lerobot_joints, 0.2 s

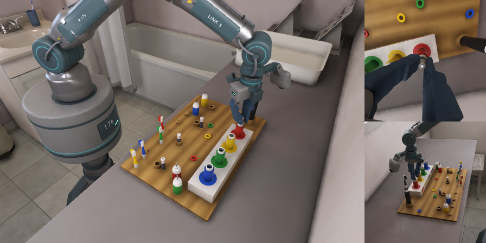R joints 0 47 75 3 56 46, 705 16 130, 3 4 -100, 73 68 5, 12. Torso joints 189. Camera 666 -603 616, -21 73 -65, 96 28 0
{"j1.pos": -0.4, "j2.pos": 46.8, "j3.pos": 74.9, "j4.pos": 3.0, "j5.pos": 56.3, "j6.pos": 46.1, "grip.pos": 14, "t1.pos": 188.7}

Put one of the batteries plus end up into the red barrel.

{"j1.pos": -0.5, "j2.pos": 47.2, "j3.pos": 75.2, "j4.pos": 3.0, "j5.pos": 55.6, "j6.pos": 46.2, "grip.pos": 0, "t1.pos": 188.7}
